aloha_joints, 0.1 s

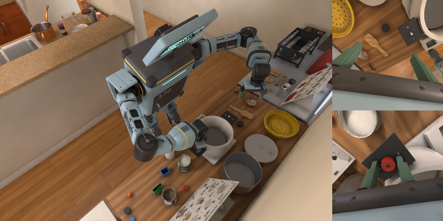R joints 106 25 -108 109 82 -73 -157, 402 -77 154, 1 -1 -100, -90 44 -1, 38. L joints 122 62 -100 112 97 -90 4, 439 322 310, 0 -1 -100, -71 -71 0, 105. Torso joints 474. Base. Camera 737 -514 1209, -50 36 -79, 65 75 -7
[2.121, 1.091, -1.742, 1.947, 1.698, -1.568, 0.062, 0.95, 1.850, 0.431, -1.892, 1.911, 1.429, -1.272, -2.749, 0.35, 0.474, 0.000, 0.000, 0.000]

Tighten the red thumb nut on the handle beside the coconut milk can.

[2.121, 1.090, -1.742, 1.947, 1.698, -1.568, 0.063, 0.95, 1.849, 0.433, -1.892, 1.911, 1.429, -1.271, -2.764, 0.35, 0.474, 0.000, 0.000, 0.000]
